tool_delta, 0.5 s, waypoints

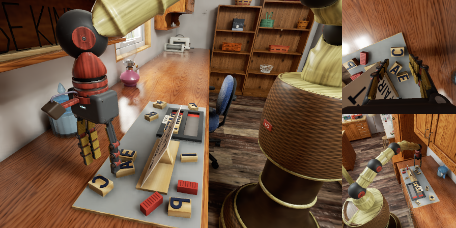R -151 312 357, 0 100 0, -87 0 49, 64. Camera 396, 2 45 89, 100 -4 0

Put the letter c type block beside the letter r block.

R520496508500501501500
